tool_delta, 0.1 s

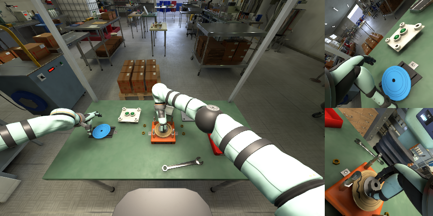R 6 525 346, 1 100 0, 5 0 -100, 30, tips 11 17 104, 19 60 106, 3 59 105. L -376 516 353, 0 100 -1, 0 -1 -100, 81, tips 12 23 96, 18 -102 96, 4 -103 97. Base. Head 0 42. Camera 600, 0 73 69, 100 0 0

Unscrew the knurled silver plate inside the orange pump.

R501501500499500541504t500498500i500503500m500503500 L501500500t501501500i500500500m500500500 B500500500
